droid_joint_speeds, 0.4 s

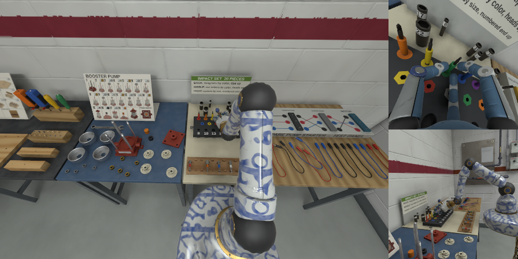R joints 1 46 1 119 0 -48 88, 671 -3 62, 89 0 -45, 0 -100 1, 20, tips 0 -19 146, 15 9 146, -15 9 146. Torso joints 539. Base. Camera 17 153 728, 63 2 -78, 3 -100 0

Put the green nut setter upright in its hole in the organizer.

[0.05, -0.33, -0.08, 0.22, -0.32, 0.42, -0.19, 0.81, 0.000, -0.007, 0.000, 0.008, 0.005, 0.001, -0.011, 0.005, 0.001, 0.000, 0.000, 0.000, 0.000]
